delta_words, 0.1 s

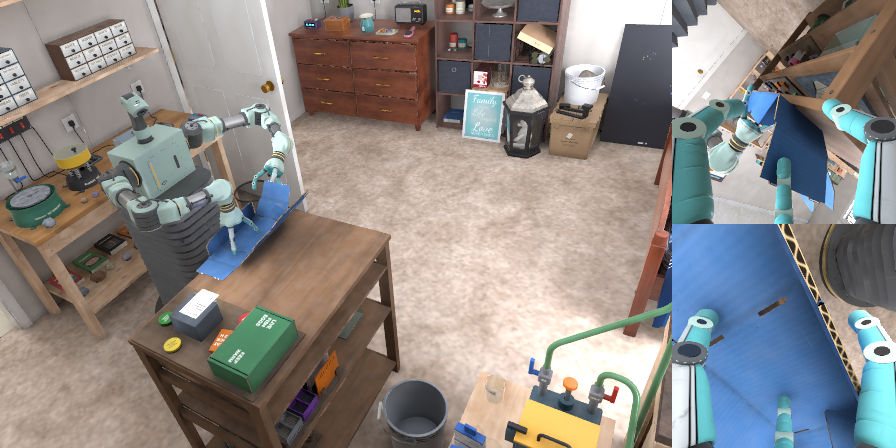R -557 1200 1568, 2 100 -1, 1 1 100, 142, tips 0 -82 147, 70 41 147, -71 41 147. L -464 1158 1847, -33 46 -83, 46 84 28, 92, tips 0 54 147, 47 -27 147, -46 -27 146. Base. Camera 2053, -8 60 80, 99 13 0

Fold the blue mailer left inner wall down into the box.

R left 1 down 8 away 1 tipaway 1 tipleft 1 close 9t500506502i500500501m504500501 L right 4 up 24 near 22 tipaway 9 cw 2 tipleft 5 open 1t500500500i500500500m499499500 B500500500
